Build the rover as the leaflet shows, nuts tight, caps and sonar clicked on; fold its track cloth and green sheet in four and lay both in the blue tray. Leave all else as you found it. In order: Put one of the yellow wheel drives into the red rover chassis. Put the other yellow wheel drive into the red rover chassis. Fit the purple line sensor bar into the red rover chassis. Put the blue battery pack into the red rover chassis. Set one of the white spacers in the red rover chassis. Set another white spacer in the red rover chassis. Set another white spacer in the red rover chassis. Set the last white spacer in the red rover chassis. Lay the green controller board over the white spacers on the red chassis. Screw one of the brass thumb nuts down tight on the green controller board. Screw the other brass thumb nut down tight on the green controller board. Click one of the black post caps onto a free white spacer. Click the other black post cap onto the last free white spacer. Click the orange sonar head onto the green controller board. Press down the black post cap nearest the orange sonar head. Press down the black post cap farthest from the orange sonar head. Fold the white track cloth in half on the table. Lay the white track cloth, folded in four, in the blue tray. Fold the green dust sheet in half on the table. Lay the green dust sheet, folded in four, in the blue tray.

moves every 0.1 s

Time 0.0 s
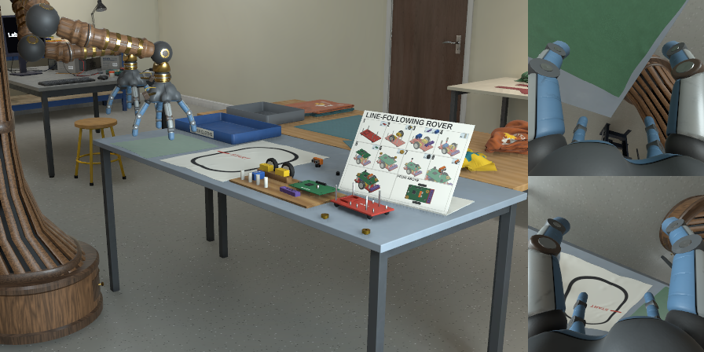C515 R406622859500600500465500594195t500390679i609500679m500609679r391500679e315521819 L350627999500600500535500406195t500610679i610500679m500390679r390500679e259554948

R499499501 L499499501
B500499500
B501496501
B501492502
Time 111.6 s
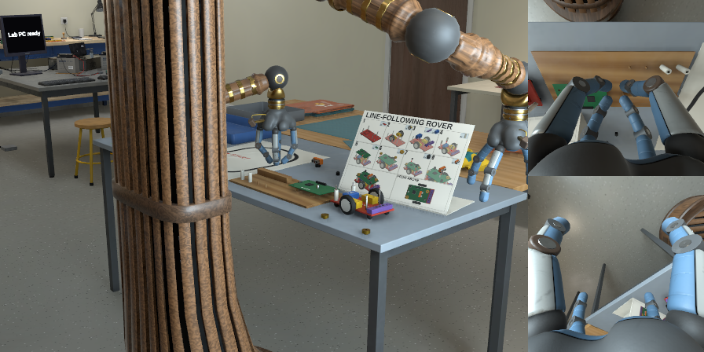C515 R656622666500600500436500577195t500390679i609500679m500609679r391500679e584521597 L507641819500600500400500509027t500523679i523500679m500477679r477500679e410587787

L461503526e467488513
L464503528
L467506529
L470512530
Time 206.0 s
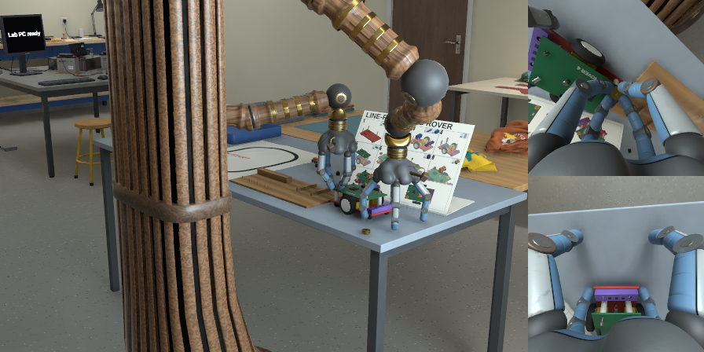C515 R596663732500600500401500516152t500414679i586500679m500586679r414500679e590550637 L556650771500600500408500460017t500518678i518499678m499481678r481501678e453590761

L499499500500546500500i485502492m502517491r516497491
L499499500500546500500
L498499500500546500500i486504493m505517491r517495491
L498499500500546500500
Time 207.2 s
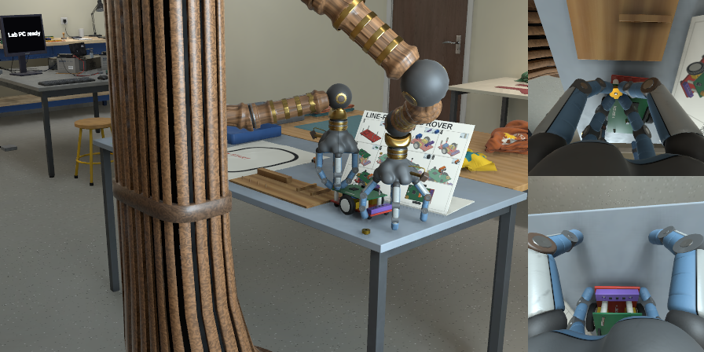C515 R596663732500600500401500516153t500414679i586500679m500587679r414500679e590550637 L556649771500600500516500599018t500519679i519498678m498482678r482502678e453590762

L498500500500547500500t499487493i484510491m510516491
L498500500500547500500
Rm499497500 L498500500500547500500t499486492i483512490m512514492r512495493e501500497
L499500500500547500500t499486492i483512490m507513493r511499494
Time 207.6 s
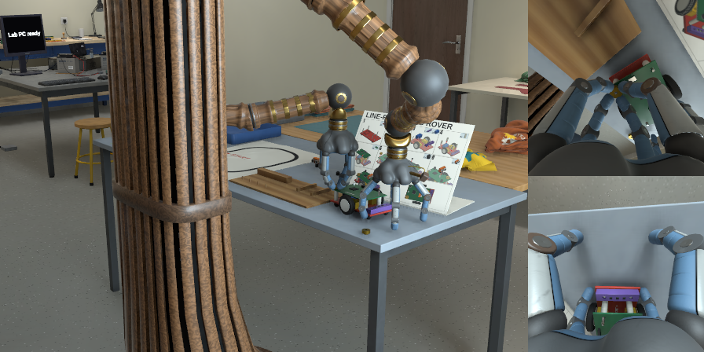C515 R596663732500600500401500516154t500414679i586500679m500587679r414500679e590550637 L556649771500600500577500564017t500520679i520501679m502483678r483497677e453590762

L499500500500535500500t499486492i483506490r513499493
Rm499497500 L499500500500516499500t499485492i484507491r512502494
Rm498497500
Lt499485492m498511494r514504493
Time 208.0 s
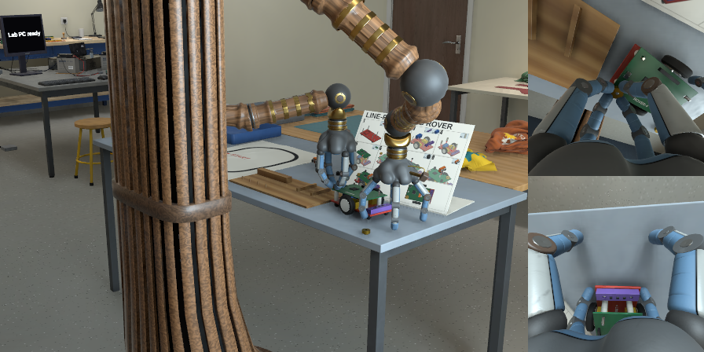C515 R596663732500600500401500515153t500414679i586500679m501587679r414500679e590550637 L556649772500600501593500538017t500521679i518500678m506484677r481495678e452590762

Rm498496501 L500500498i486504493m497510495
Lt500493497i493503497m499505498r507502497
Lt500501500i500501500m501500500r500499500
Rm498496500 Li501501500m501499500r499500500
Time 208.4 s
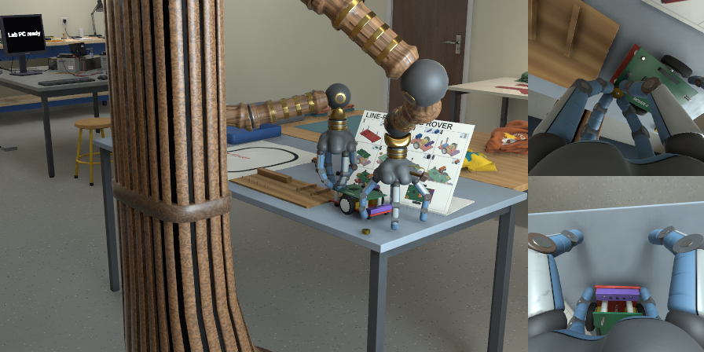C515 R596663732500600500401500515153t500414679i586500679m501586679r414500679e590550637 L556649771500600501593500537018t500522680i519500679m506484678r481496678e452590762

Lt500501499i501501499m500499499r498500499
Rm497496500 Lt500502500i501501499m500498500r497500500
Lt500503500i502501499m499497500r496500500
Lt500503500i502501499m499497500
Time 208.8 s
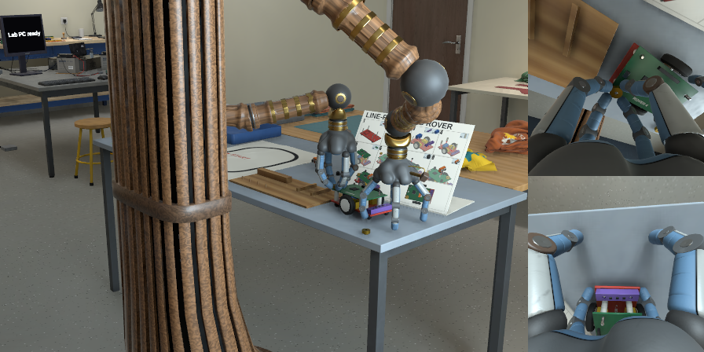C515 R596663732500600500401500515153t500414679i586500679m500586679r414500679e590550637 L556649771500600501593500537023t500524679i523500678m507481677r478495678e453590762

Lt500503500
Rm498496500 Lm500499500
hold
hold
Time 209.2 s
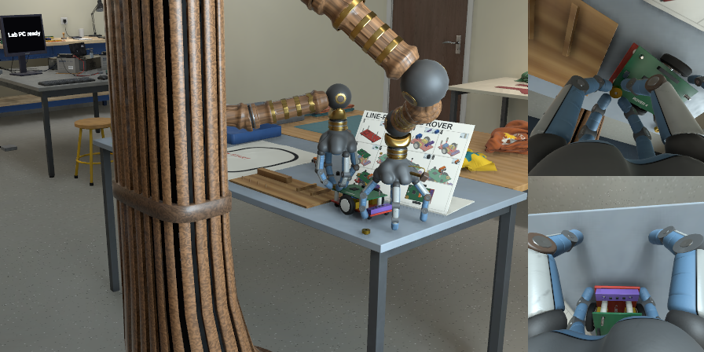C515 R596663732500600500401500515152t500414679i586500679m500586679r414500679e590550637 L556650771500600501593500537027t500526679i524500677m506479677r477495678e453590762

Li499500500
hold
Rm498496501
hold
Lt500499500
L499499500500498500500
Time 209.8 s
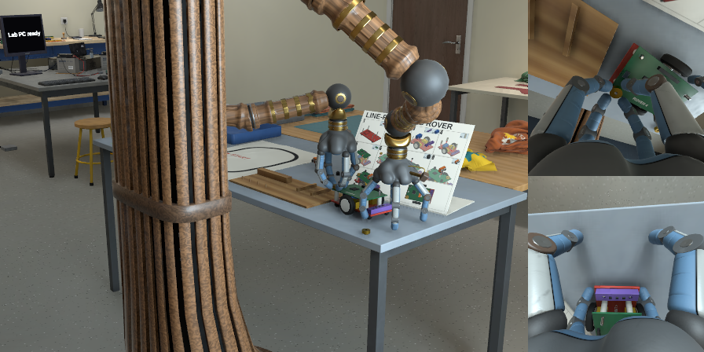C515 R596663732500600500401500515152t500414679i586500679m500585679r414500679e590550637 L556649771500600501593500537027t500527679i523500677m506479677r477495678e453590762

R499499500 L499499500500482500500
L499499500500464500500
Rm499497500 L498500500500456500500i501500500m499498500r500501500
L498500500500454500500i501500501m496497501r499503501
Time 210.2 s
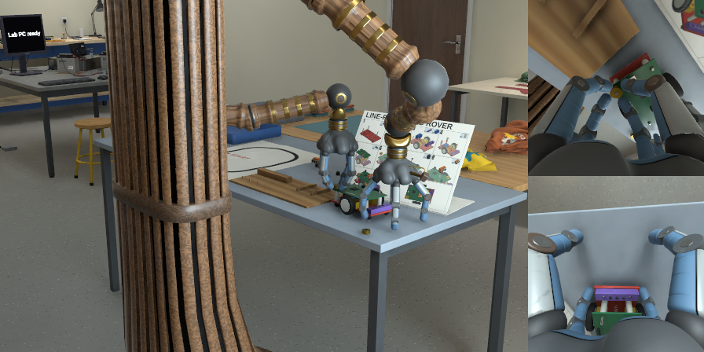C515 R596663732500600500401500515152t500414679i586500679m500585679r414500679e590550637 L556649771500600501567500574027t500526679i523500677m506479677r477496678e453590762

L499499500500454500500i502500501m495496501
L499499500500454500500r499502501
L499499500500454500500m498498501r499501500
Rm498498500 L499499500500454500500r499501500
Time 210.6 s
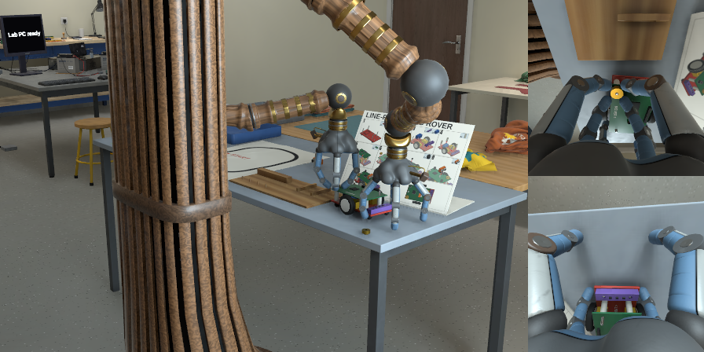C515 R596663732500600500401500515152t500414679i586500679m500585679r414500679e590550637 L556649771500600500501500600030t500526679i525500678m501476678r475499679e453590762

L499499500500454499500
L499500500500454499500m499500500r500501500
Rm499498500 L498500500500454500500
L498499500500454500500
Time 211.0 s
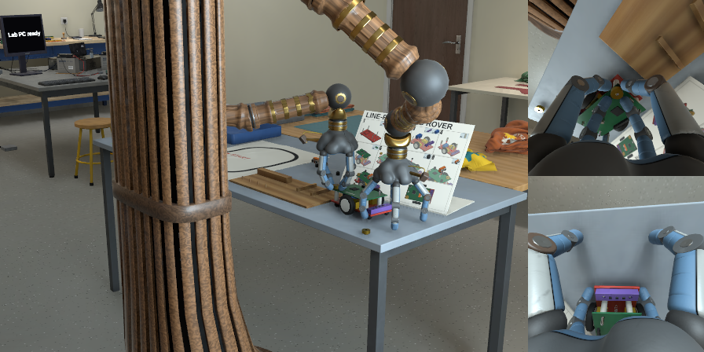C515 R596663732500600500401500515152t500414679i586500679m500585679r414500679e590550637 L556649771500600500435500576031t500526679i525500678m500475679r475500679e453590762

L499499501500454500500e503499495
L499499501500454500500
L499499499500455500500
L498499501500456500500
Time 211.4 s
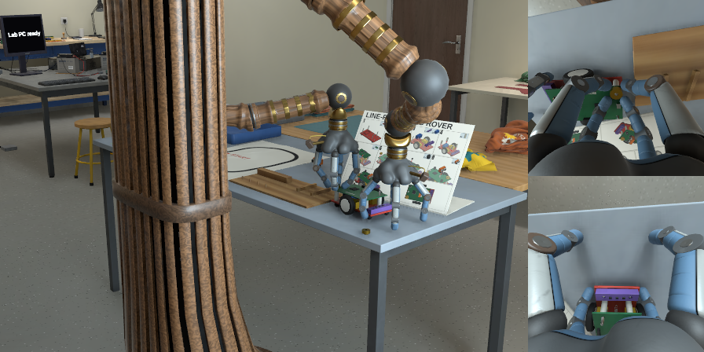C515 R596663732500600500401500516152t500414679i586500679m500586679r414500679e590550637 L556649771500600501401499515031t500526679i525500678m500475679r475500679e453590761

L499499500499470499500
L499500500500489499500
L498500500500498500500
hold
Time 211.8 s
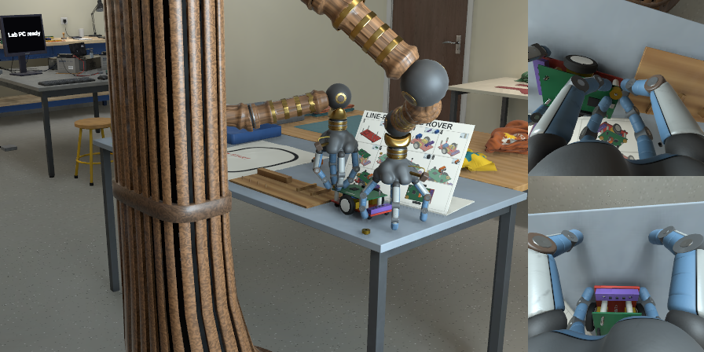C515 R596663732500600500401500516152t500414679i586500679m500585679r414500679e590550637 L556649771500600500401500488031t500526679i525500678m500475679r475500679e453590761

L499499500
hold
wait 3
L499499500500480500500
L499499500500461500500
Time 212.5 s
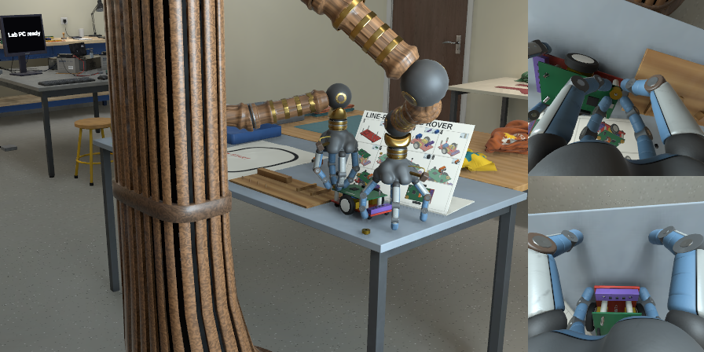C515 R596663732500600500401500516152t500414679i586500679m500585679r414500679e590550637 L556649771500600500403500475031t500526679i525500678m500475679r475500679e453590761

Rm499499500 L499499500500455500500
L499500501500454500500
L499500500500454500500
L498499500500454500500
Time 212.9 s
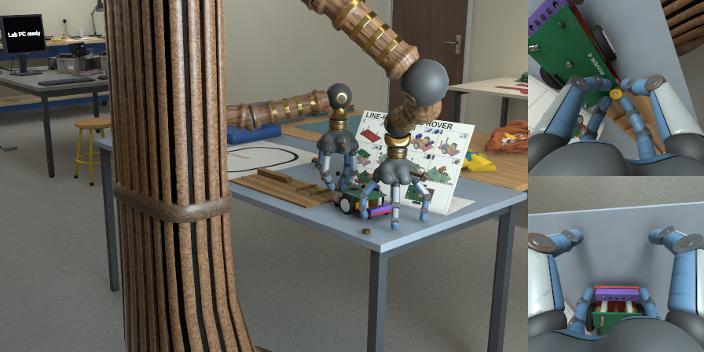C515 R596663732500600500401500516152t500414679i586500679m500586679r414500679e590550637 L556649771499600500442500418031t500526679i525500678m500475679r475500679e453590760

L498499501500454499500
L499499501500454499500
L499499500500454500500e503500494
L499499500500454500500
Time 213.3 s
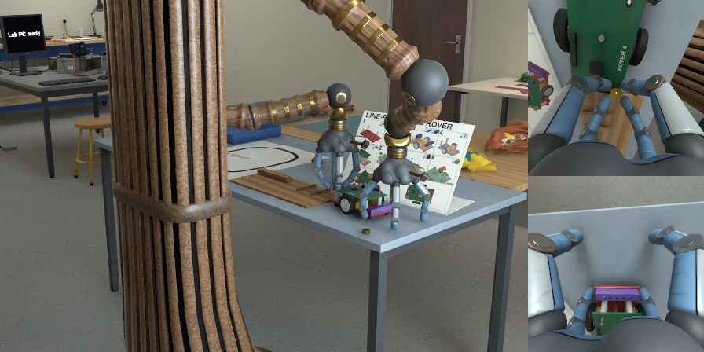C515 R596663732500600500401500516152t500414679i586500679m500586679r414500679e590550637 L556649771500600500510500401031t500526679i525500678m500475679r475500679e453590759

L499500499500454500500
L499499501500454500500
L498499500500454500500
L498499500501454500500
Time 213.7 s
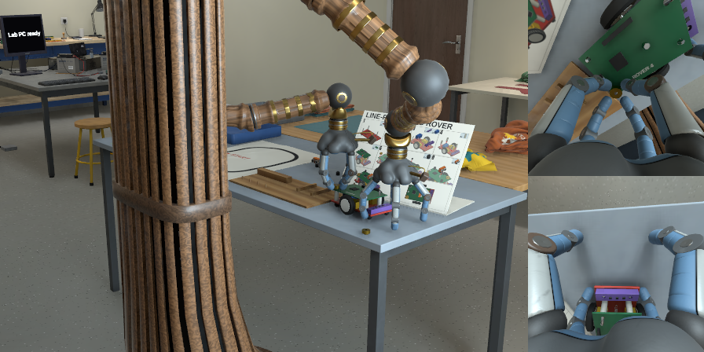C515 R596663732500600500401500516152t500414679i586500679m500586679r414500679e590550637 L556649771500600500573500432031t500526679i525500678m500475679r475500679e453590759

L499499500501455500500
L499499500500457499500
L499500500500472499500
L499500501500490500500
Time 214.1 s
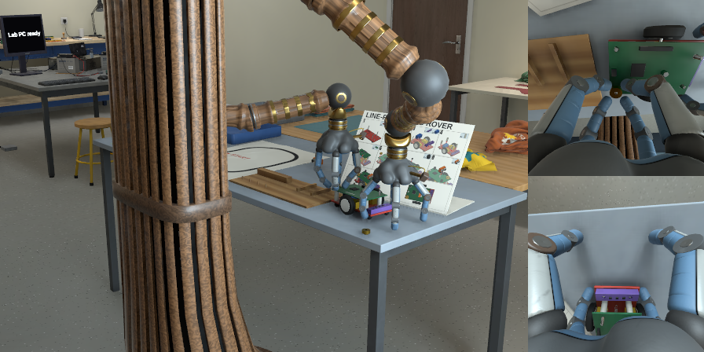C515 R596663732500600500401500516152t500414679i586500679m500586679r414500679e590550637 L557649771500600500599500485031t500526679i525500678m500475679r475500679e453590759

hold
hold
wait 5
Lt500498500i499500500m500501500r501500500
Lt500495500i496500500m500505500r504500500
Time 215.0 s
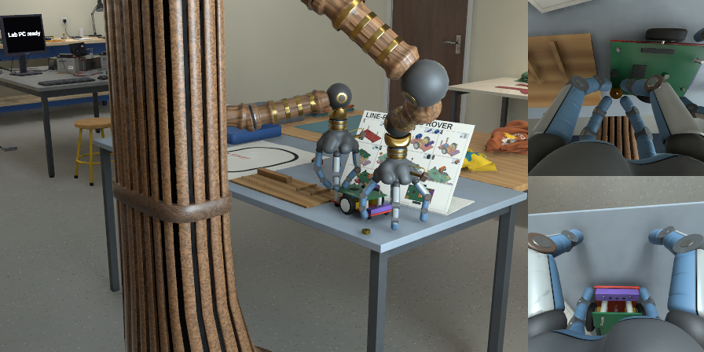C515 R596663732500600500401500516152t500414679i586500679m500586679r414500679e590550637 L557649771500600500599500486029t500525679i524500678m500475679r475500679e453590758

Lt500495500r504500500
Lt500495500i496500500m500505500r505500500
Lt500495500i496500500m500505500r505500500
Lt500499500i496500500m500501500r502500500
Lt500497498i498500499m500503498r503500498
Lt500493496i492500496m500510495r509500495
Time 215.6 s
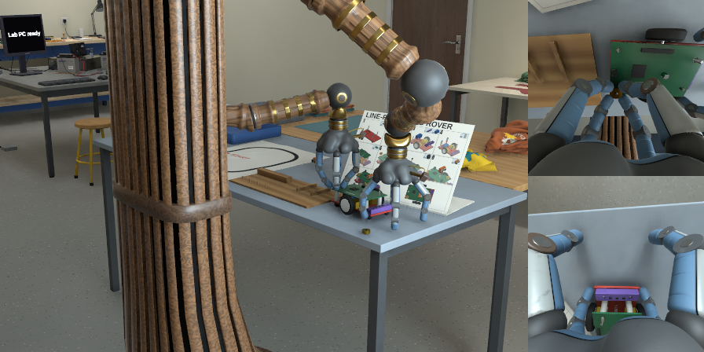C515 R596663732500600500401500516152t500414679i586500679m500586679r414500679e590550637 L557649771500600500599500486020t500520679i520500679m500480679r479500679e454590758

Lt500488494i486500492m500516492r515500492
L498499500t500487493i483500490m500519490r518500490
L498499500500501500500
L498499500500516500500
Rm499498500 L498499500500536500500i485500491
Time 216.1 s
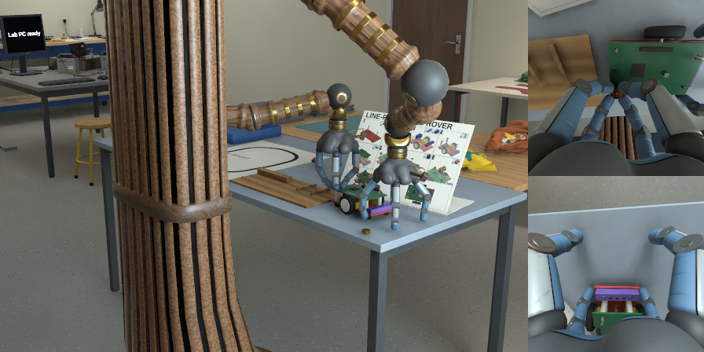C515 R596663732500600500401500516152t500414679i586500679m500586679r414500679e590550637 L557649771500600500597500476018t500519679i518499678m498481679r480501678e453590759

L498499499500546500500i485502491m502517490r517498490
L498499499500548500500i485505492m506518490r517495491
L499499500500548500500t500487493i484507491r516492491
L499499501500547500500i484509491m509517490r515490492e503499497
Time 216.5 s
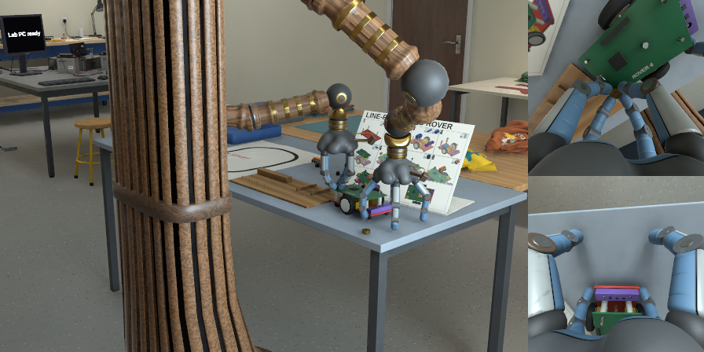C515 R596663732500600500401500516152t500414679i586500679m500586679r414500679e590550637 L557649771500600501557501418017t500519679i518495678m495482678r482505677e453590760

L498499501499547500500i485510491r514489492
L498499500499548500500i485512491m512516490r514488492
L499499500500548500500i483517491m513515492r511487494
L500499499500548500500m514513493r510488495
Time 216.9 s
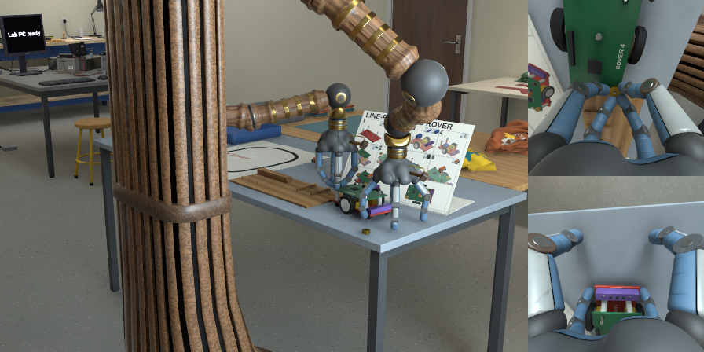C515 R596663732500600500401500516152t500414679i586500679m500586679r414500679e590550637 L556649772500600500489500401014t500519679i520490678m494485676r486500676e453590760

L500500498500541500500i482519490m515511494r507493496
L499503498500522500500t500489494i486505492m504511494r509501495
Lt500495498i489500494m501510495
Lt500495497i488500494m502511494r510503494
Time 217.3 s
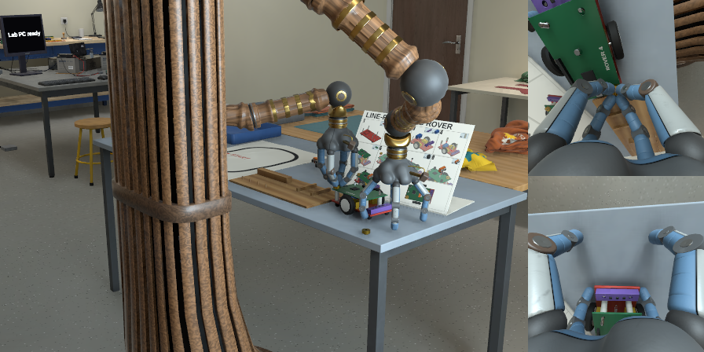C515 R596663732500600500401500516152t500414679i586500679m500586679r414500679e590550637 L557648772500600501453501412007t500513676i516500676m498486676r486497676e453590760

Lt500494496i488500493m502512493r512503493
Lr511503493
Lt500500499i495501497m502504497r504503497
Lt500508502i505500501m502494501r494503501
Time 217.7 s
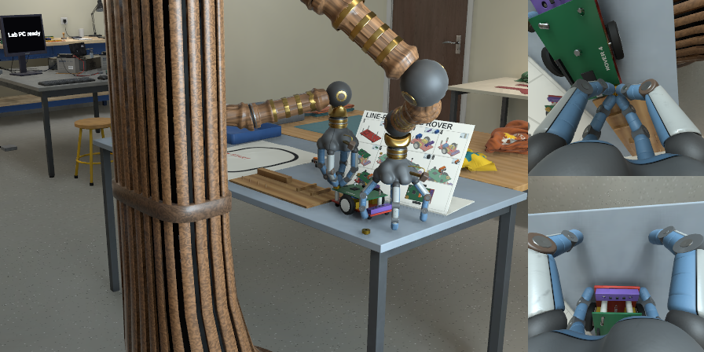C515 R596663732500600500401500516152t500414679i586500679m500586679r414500679e590550637 L557648772500600501453501412008t500513676i516500676m497486676r485498676e453590760

Lt500512503i509500503m503489503r490502503
Lt500514505i511501504m503488504r488502504
Lt500509503i512502504m503488505
Lt500502501i507501502m504487506r497500501
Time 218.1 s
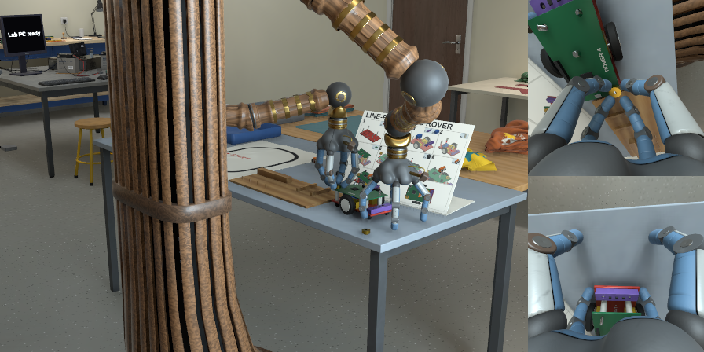C515 R596663732500600500401500516152t500414679i586500679m500586679r414500679e590550637 L557648771500600501453501412025t500526679i525500679m498482675r475500679e453590760

Li501500500m504486506
L499504500499500500500t500498499m504485507
Li498500499m503487505
Lm499501500r501500500
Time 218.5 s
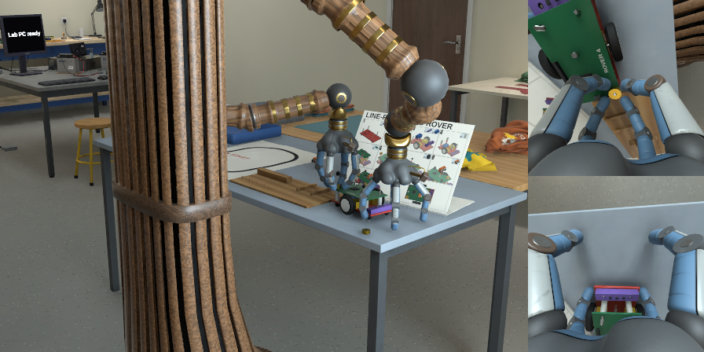C515 R596663732500600500401500516152t500414679i586500679m500586679r414500679e590550637 L557649771500600500452500412035t500525679i526500679m501470680r474500679e453590760

Li499500500m499503500
Lm499504499
Lm499504499
Lm499503499
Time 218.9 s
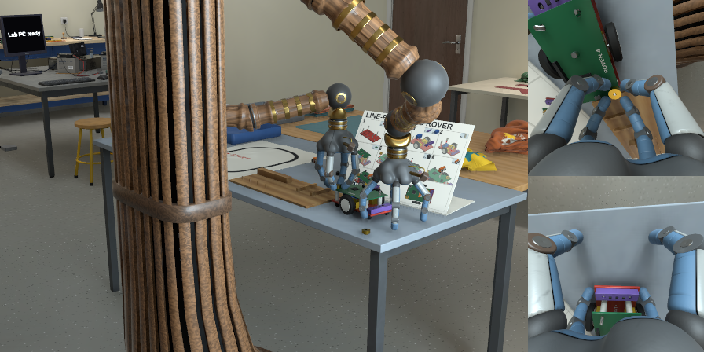C515 R596663732500600500401500516152t500414679i586500679m500586679r414500679e590550637 L557649771500600500453500412032t500525679i526500679m500474680r475500679e453590760

hold
L499499500500494500500
L499500501500476500500
L499501501500461500500
